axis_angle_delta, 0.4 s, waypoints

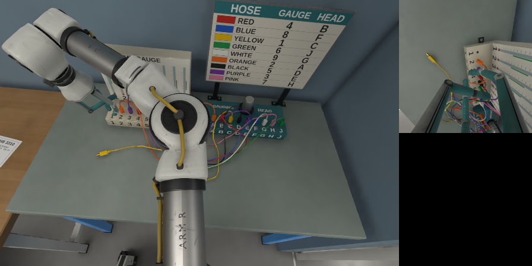R 642 116 132, 22 -16 -96, 75 -60 28, 44, tips 0 53 154, 14 7 200, -13 8 200. Base. Camera 236 -191 692, 54 -1 -84, 7 -100 6

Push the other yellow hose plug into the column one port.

position: -3.5 -1.1 -3.8; rotation: 0.64 0.60 -0.48 35.1; gripper: 4.3; thumb: 0.0 0.0 0.0; index: 0.0 0.0 0.0; middle: 0.0 0.0 0.0
base: 0.0 0.0 0.0
